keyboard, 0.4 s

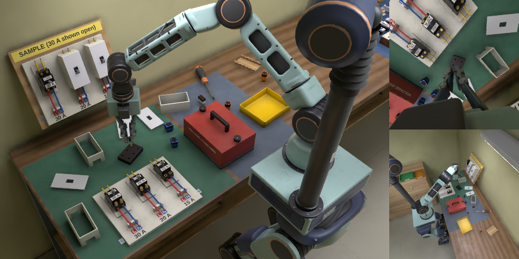R -208 1004 954, -1 100 1, -100 -1 -9, 8. Base. Camera 1920, 0 71 70, 100 -1 0

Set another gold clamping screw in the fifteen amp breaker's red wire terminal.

> d75 r23 s65 q20 x8
